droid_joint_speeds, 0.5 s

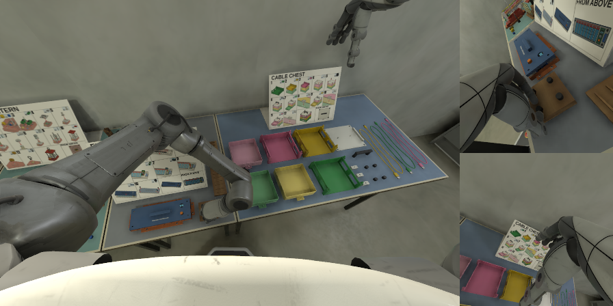R joints 69 72 -35 100 -107 89 -141, 630 -294 554, 0 0 -100, 100 0 0, 104, tips 9 -10 133, 25 112 135, 6 113 135, -11 113 131. L joints 71 8 -119 86 -98 81 21, 333 73 22, 0 0 -100, 20 -98 0, 7, tips 17 -34 122, 18 -67 124, 7 -47 80, -11 -44 71. Torso joints 877. Base. Camera 128 -2 784, 57 1 -82, 1 -100 0

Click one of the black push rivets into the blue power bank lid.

[0.00, 0.00, 0.00, 0.00, 0.00, 0.00, 0.00, 0.00, 0.000, 0.000, 0.000, 0.000, 0.000, 0.000, 0.000, 0.000, 0.000, 0.000, 0.000, 0.000, 0.00, 0.00, 0.00, 0.00, 0.00, 0.00, 0.00, 1.00, 0.000, -0.005, -0.002, 0.000, 0.005, -0.001, 0.000, 0.000, 0.000, 0.000, 0.000, 0.000, 0.000, 0.000, 0.000, 0.000]
